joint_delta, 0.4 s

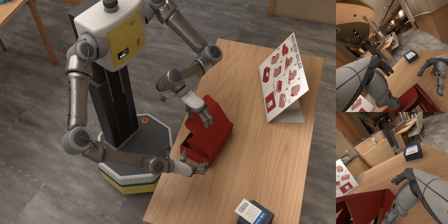R joints 48 57 -87 90 20 8 125, 646 -150 111, -15 85 -50, 98 5 -20, 104, tips 9 -10 133, 25 109 136, 7 112 136, -11 44 71. L joints 55 17 -67 114 5 -107 82, 595 -56 260, 25 4 -97, -97 -2 -25, 75, tips 11 -6 134, 25 -97 135, 7 -97 135, -11 -43 71. Torso joints 826. Base. Camera 1189 -866 1592, -43 45 -78, 76 64 -5

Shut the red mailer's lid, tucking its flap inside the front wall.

R520471473473506508501500t500501500i500503499m500500500r500500500 L500500500500500500500499t500500500i500500500m500500500 B500500500
